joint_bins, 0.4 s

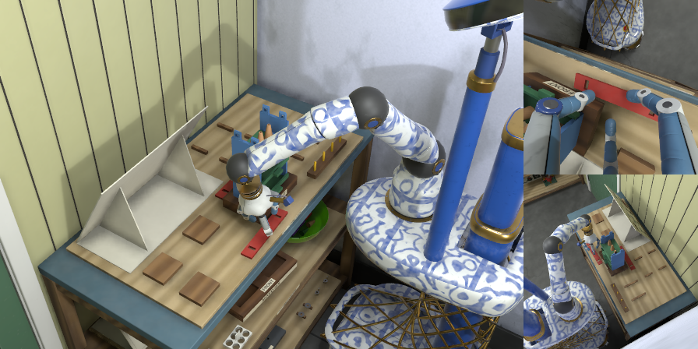R joints -70 38 -28 93 6 69 -35, 363 304 69, -6 -33 -94, 21 92 -33, 52, tips 0 -34 146, 30 17 147, -30 17 146. Torso joints 500. Base. Camera -275 1302 1290, 41 -63 -67, -84 -55 0

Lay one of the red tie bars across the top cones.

121 128 127 134 112 125 97 94 128 128 128 128 128 128 128 128 128 127 128 128 128
